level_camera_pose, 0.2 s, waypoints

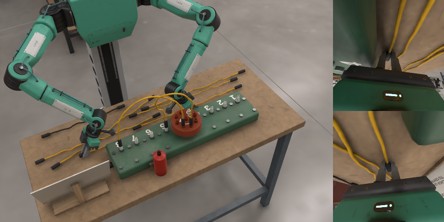R -448 1304 987, -44 87 -23, 45 -1 -89, 16. L 75 1304 1249, 45 86 23, -46 0 89, 16. Base. Camera 1320, -4 72 69, 100 5 0
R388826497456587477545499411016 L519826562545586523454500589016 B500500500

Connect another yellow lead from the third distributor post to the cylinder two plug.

R388826496457587477545499411000 L519826562545586524454499589000
